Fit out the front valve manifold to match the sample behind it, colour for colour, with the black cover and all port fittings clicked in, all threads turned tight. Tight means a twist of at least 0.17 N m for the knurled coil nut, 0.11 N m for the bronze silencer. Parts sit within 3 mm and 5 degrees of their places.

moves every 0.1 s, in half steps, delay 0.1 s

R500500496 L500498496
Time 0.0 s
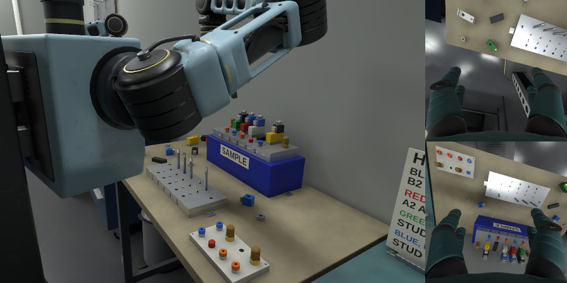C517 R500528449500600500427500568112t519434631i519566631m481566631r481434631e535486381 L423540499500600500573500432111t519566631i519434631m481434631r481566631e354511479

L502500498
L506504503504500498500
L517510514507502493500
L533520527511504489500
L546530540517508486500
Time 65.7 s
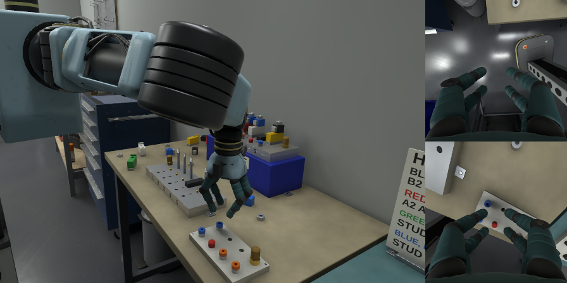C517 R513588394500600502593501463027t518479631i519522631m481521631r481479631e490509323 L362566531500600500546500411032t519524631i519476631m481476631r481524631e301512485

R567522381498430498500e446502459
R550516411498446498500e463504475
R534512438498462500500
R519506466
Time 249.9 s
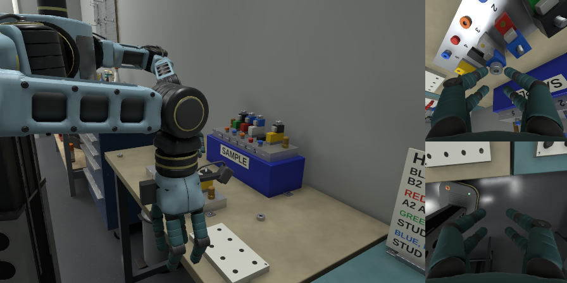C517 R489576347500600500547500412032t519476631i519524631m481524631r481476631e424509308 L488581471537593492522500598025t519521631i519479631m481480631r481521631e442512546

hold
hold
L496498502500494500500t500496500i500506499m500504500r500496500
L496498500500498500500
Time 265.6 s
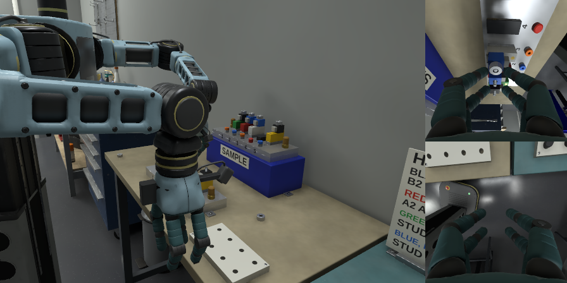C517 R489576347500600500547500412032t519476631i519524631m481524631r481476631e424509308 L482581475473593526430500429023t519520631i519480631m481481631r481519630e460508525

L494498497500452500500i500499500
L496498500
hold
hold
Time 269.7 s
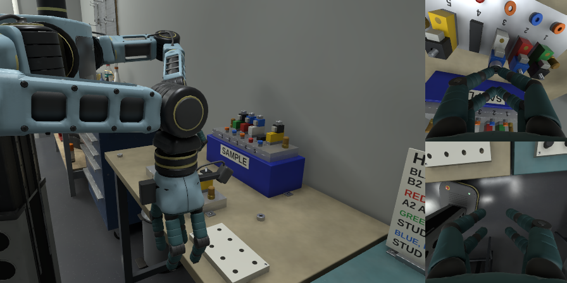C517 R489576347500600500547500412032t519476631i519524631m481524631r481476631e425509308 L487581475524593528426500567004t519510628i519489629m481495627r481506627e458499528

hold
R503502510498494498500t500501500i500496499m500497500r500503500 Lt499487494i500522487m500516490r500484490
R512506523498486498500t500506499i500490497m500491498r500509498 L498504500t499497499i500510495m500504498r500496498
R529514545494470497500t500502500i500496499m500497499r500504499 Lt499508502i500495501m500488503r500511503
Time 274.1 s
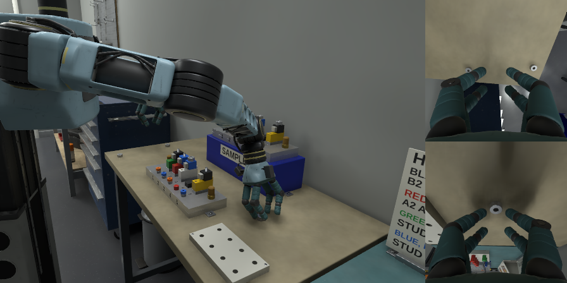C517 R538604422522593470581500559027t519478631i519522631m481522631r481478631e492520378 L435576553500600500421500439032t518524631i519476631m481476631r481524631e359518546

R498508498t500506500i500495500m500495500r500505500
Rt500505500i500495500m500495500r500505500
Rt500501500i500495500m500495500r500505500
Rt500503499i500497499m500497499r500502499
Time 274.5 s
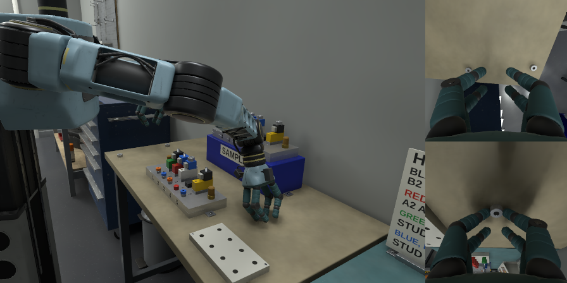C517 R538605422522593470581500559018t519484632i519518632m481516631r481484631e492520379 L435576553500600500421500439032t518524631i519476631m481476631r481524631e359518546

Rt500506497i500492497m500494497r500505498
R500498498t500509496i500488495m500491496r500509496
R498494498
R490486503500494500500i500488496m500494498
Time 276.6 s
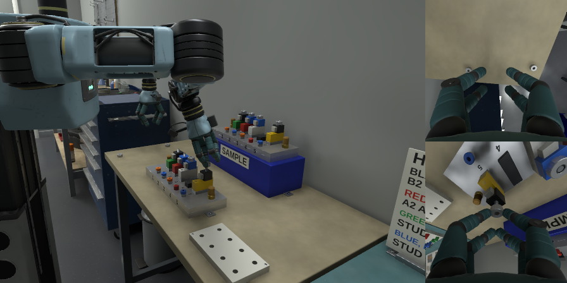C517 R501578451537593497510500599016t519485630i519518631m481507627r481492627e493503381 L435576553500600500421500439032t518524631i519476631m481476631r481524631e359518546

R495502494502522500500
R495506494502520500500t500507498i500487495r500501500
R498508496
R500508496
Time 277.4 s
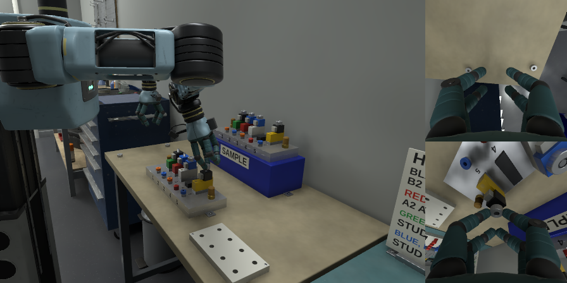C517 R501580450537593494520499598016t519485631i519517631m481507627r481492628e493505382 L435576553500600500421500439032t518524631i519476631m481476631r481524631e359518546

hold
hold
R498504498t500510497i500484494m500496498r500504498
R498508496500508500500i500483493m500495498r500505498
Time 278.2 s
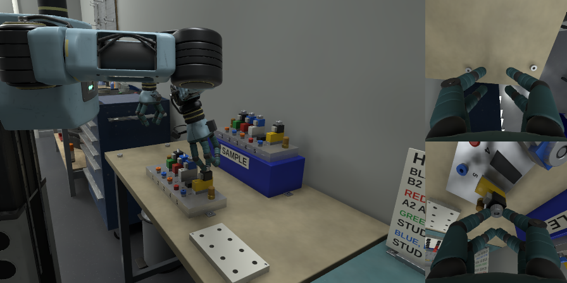C517 R501581449532593482552499586016t519485631i519517631m481506627r481493627e493508388 L435576553500600500421500439032t518524631i519476631m481476631r481524631e359518546

R485502491500652500500
R481500494500654500500
R481500496500654500500
R482502500498654500500
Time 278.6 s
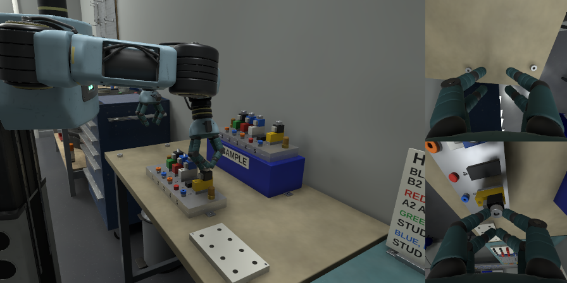C517 R498581448506593464599499514016t519485631i519517631m481506627r481493627e491514393 L435576553500600500421500439032t518524631i519476631m481476631r481524631e359518546

R482502504498652500500
R484502506498652500500
R487502509500652500500
R489502511500654500500
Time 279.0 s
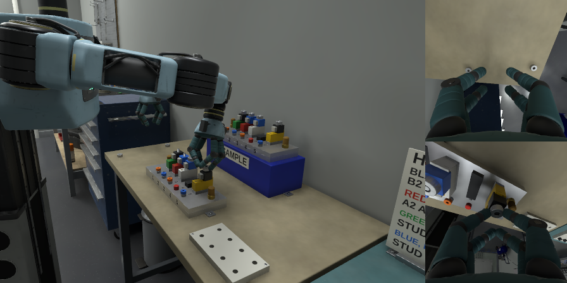C517 R495581449475593472573499432016t519485631i519517631m481506627r481493627e491519389 L435576553500600500421500439032t518524631i519476631m481476631r481524631e359518546

R493500513500654500500
R497500512500654502500
R501500512502654502500
R503502512502654502500
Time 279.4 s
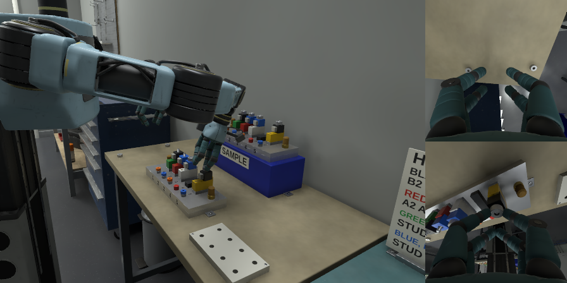C517 R494582452464593497504499400016t519485631i519517631m481506627r481493627e492521380 L435576553500600500421500439032t518524631i519476631m481476631r481524631e359518546

R507500509502654502500
R509502507502654502500
R511500505502654502500
R512500501502654500500
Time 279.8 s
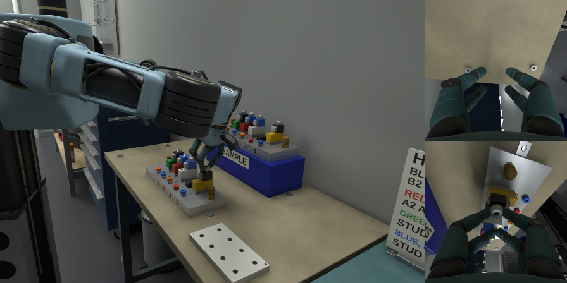C517 R495582455476593527424499435016t519485631i519517631m481506627r481493627e491523366 L435576553500600500421500439032t518524631i519476631m481476631r481524631e359518546

R512500499502654500500
R512500495504654500500
R511500493504654500500
R509500491504646500500t500507497i500487495m500497498r500503498
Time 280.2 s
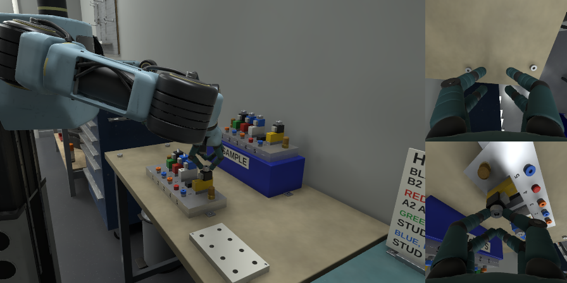C517 R499582455510593535405499530016t519485631i519517630m481506627r481493627e489524360 L435576553500600500421500439032t518524631i519476631m481476631r481524631e359518546

R505496491502610498500t500503500i500496499m500499500r500501500
R500494496t500499500i500501500m500501500r500499500
R496494500500482498500t500497500i500503500m500503500r500497500
R490496505500414498500t500496499i500505500m500505500r500495500e501478472
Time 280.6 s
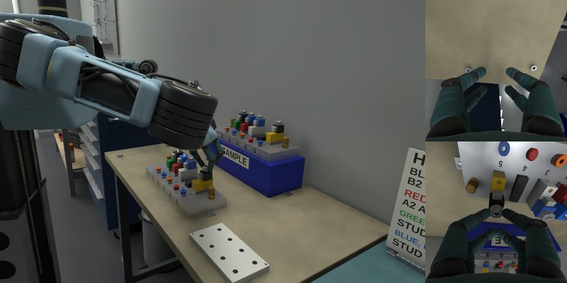C517 R500581454528593524436499576018t519483632i519518631m481507628r481492628e489527364 L435576553500600500421500439032t518524631i519476631m481476631r481524631e359518546

R486496503500370498500i500503500m500504500r500496500e500470462
R486498501502352500500i500499500
R486496501502348500500i500498500m500504501r500497501
R486498499502346500500i500499500m500506502r500495502
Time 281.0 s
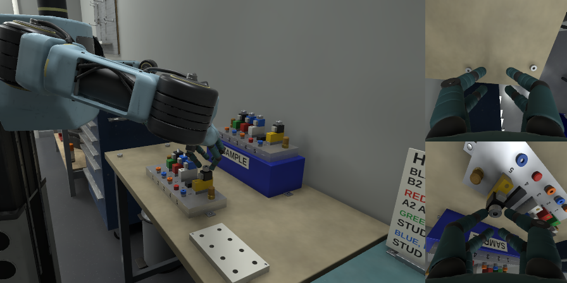C517 R498581455506593535401500516024t519479631i519520631m481511628r481488628e490522359 L435576553500600500421500439032t518524631i519476631m481476631r481524631e359519546

R486496497502346500500m500507502r500494502
R485498493502346502500i500501500m500506502r500494502
R487498489502346502500m500504502
R489498487502346502500m500503501r500497501
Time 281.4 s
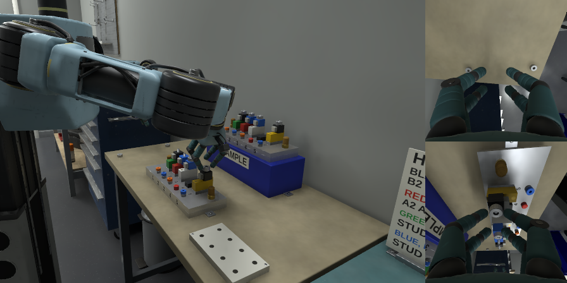C517 R495581454475593527426500433024t519479631i519520631m481518630r481482630e491522367 L435576553500600500421500439032t518524631i519476631m481476631r481524631e359519546

R492496485502344502500m500502501
R494498482502344500500
R498498482500346500500
R500498484500346498500
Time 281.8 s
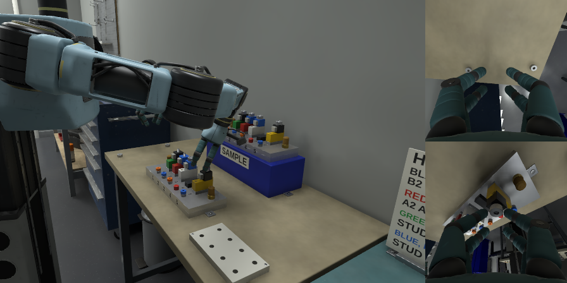C517 R494581452462593502495500400025t519479631i519520631m481520631r481480631e492521378 L435576553500600500421500439032t518524631i519476631m481476631r481524631e359519546

R505498485500346498500
R509498487500346498500
R511498489500346498500
R513498491500346498500
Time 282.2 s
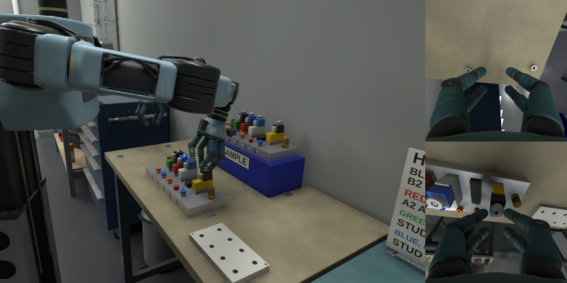C517 R495581449479593470582501443025t519479631i519520631m481521631r481480631e491517392 L435576553500600500421500439032t518524631i519476631m481476631r481524631e359519546

R514498495498346498500
R514498499498348500500
R512498501498348500500
R511500505500348500500
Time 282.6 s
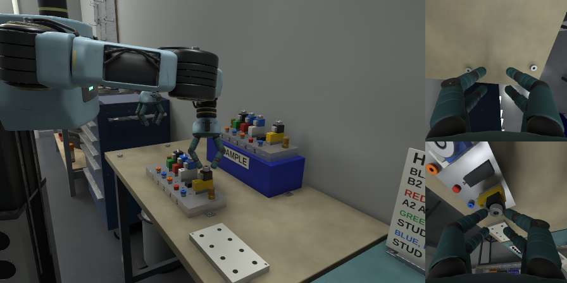C517 R499581448511593465596500529025t519479631i519520631m481521631r481480631e492512392 L435576553500600500421500439032t518524631i519476631m481476631r481524631e359519546

R509500507500348500500
R507498507500356500500
R503498506500396500500
R498498502500444500500
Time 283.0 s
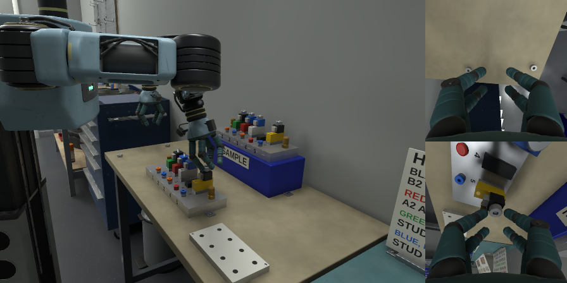C517 R501581450534593485540500592025t519479631i519520631m481521631r481480631e493507385 L435576553500600500421500439032t518524631i519476631m481476631r481524631e359519546

hold
hold
hold
hold
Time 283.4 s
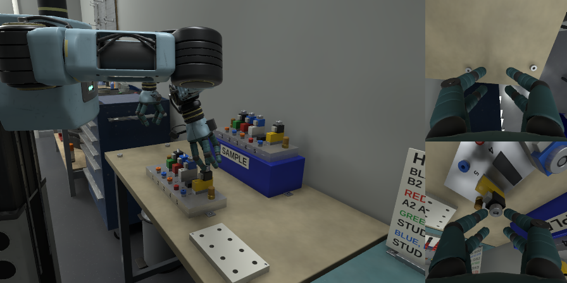C517 R501581451536593491525500597025t519479631i519520631m481521631r481480631e493506384 L435576553500600500421500439032t518524631i519476631m481476631r481524631e359519546

R500500496500496500500t500504500i500496500m500495500r500504500
R500500496500498500500
R499500492500540500500t500504500m500495500r500504500
R495500490500592500500i500501500m500499500r500501500
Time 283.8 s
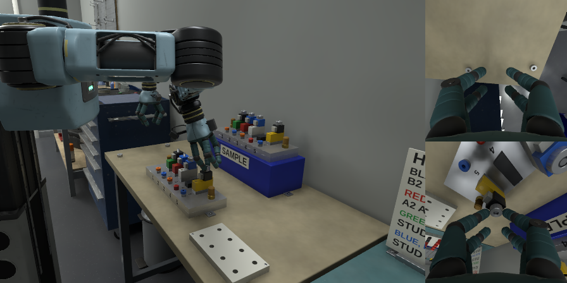C517 R501581450536593489529500596019t519483631i519518631m481516631r481483631e493506384 L435576553500600500421500439032t518524631i519476631m481476631r481524631e359519546

R491500487500632500500t500503499i500494499m500495498r500504499
R489500489500648500500t500506498i500488496m500489496r500510497
R485500489500652500500t500509496i500484494m500486494r500513495
R485498491500652500500t500509496
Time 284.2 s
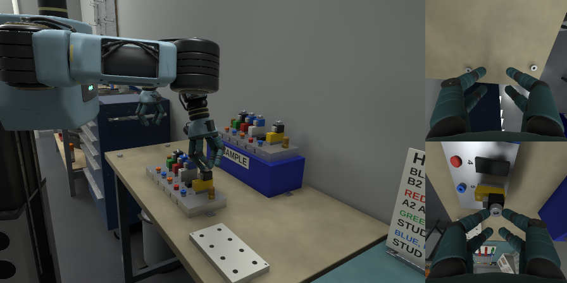C517 R500581449520593469584500555017t518483631i519516631m481509629r481489629e492510390 L435576553500600500421500439032t518524631i519476631m481476631r481524631e359519546

R483498496500652498500t500511496i500485495m500493497r500507497
R484498500498652500500
R484500504498652500500
R486500505500652500500i500485494
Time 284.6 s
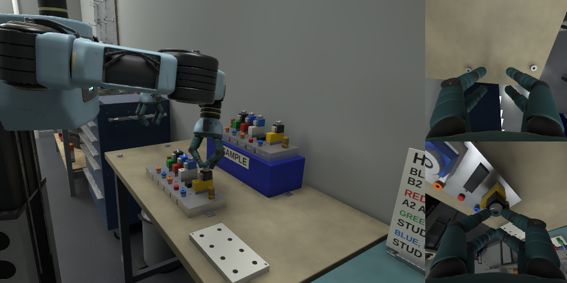C517 R496581448484593466591500459015t518485630i519516631m481505627r481493628e491517393 L435576553500600500421500439032t518524631i519476631m481476631r481524631e359519546

R489502507500652498500
R491502509500654500500
R493502511500654500500
R497502510500654500500
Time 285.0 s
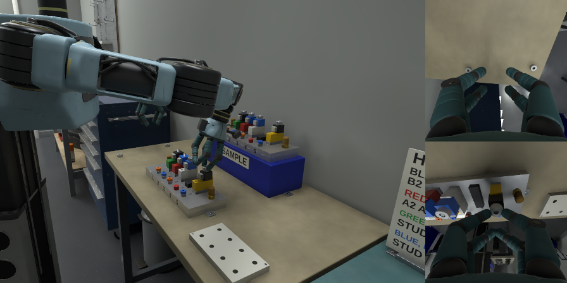C517 R494581450465593487535500407015t518485630i519516631m481505627r481493628e492520386 L435576553500600500421500439032t518524631i519476631m481476631r481524631e359519546

R501500512500654500500
R503500510500654502500
R507500509502654502500
R509502507502652500500
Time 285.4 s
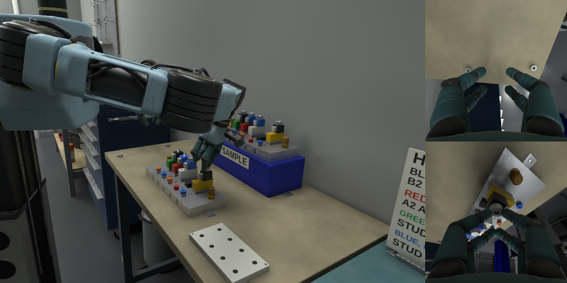C517 R495581454471593522439500420015t518485630i519516631m481505627r481493628e491523368 L435576553500600500421500439032t518524631i519476631m481476631r481524631e359519546

R511502505502652500500
R510502503502652500500
R512500499502652500500
R512500497502652500500t501508497i499484493
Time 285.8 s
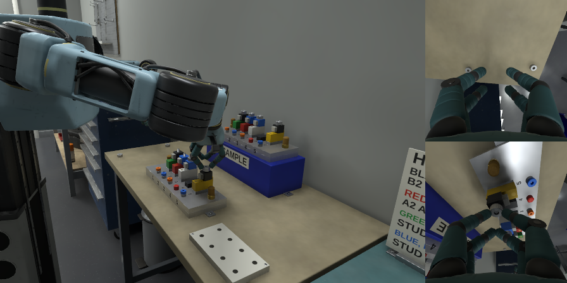C517 R498581455499593536400500497015t518485630i519516631m481505627r481493628e490523360 L435576553500600500421500439032t518524631i519476631m481476631r481524631e359519546

R511500493504654500500
R509500491504646498500t500506498i499487495m500496498r500504498
R505500491504610498500t500502500i500496499m500499500r500501500
R501500494502558498500t500499500i500501500m500501500r500499500e502508524
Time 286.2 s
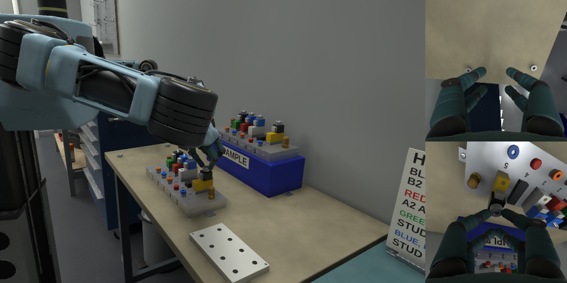C517 R500581454526593526430499572016t518484630i519517631m481506627r481493628e490526363 L435576553500600500421500439032t518524631i519476631m481476631r481524631e359519546

R496500500500480498500t500497500i500503500m500503500r500497500
R492500503500412498500i500504500m500504500r500497500
R488500503500370498500t500498500m500503500r500497500
R486498501502352500500i500501500
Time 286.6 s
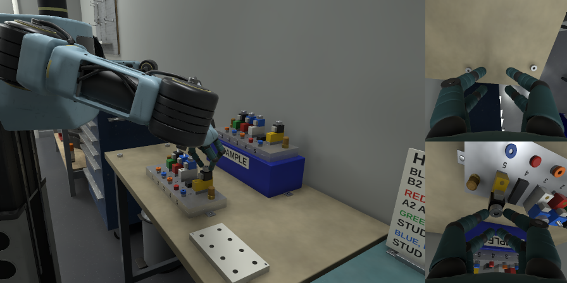C517 R499582455517593532412500547023t518481630i519520631m481509628r481489628e489524361 L435576553500600500421500439032t518524631i519476631m481476631r481524631e359519546

R484496502502348500500t500501500m500505501r500496501
R484496500502346500500t500499500m500507502r500494502
R484496498502346500500m500508502r500493502
R485496493502344502500m500506502
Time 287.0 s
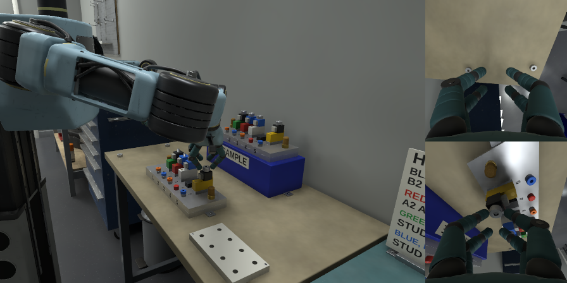C517 R496581455486593533408500462024t518480631i519520631m481515629r481484630e490522361 L435576553500600500421500439032t518524631i519476631m481476631r481524631e359519546

R487496489502344502500m500504501r500496501
R489498487502346502500m500503501
R492498485502346502500m500502501r500498501
R494498484502346500500
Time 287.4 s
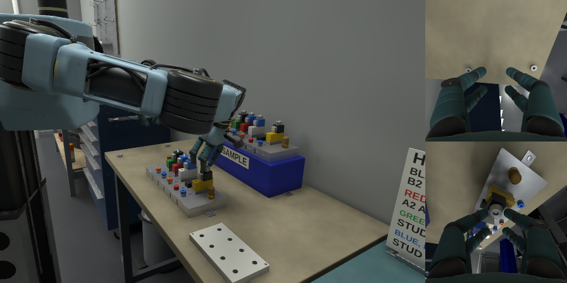C517 R494581453464593510473500404024t518480631i519520631m481519630r481480630e492522374 L435576553500600500421500439032t518524631i519476631m481476631r481524631e359519546

R498498484502346500500
R502498484500346500500
R504500483500346498500
R509498485500346498500
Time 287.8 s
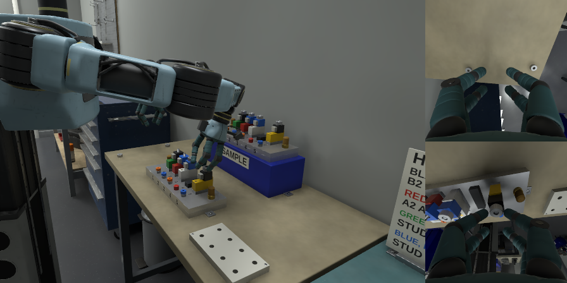C517 R495581449469593479558501419024t518480631i519520631m481520631r481480631e491519388 L435576553500600500421500439032t518524631i519476631m481476631r481524631e359519546

R509498489500346498500
R511498491500346498500
R512498495498346498500
R514498499498346498500
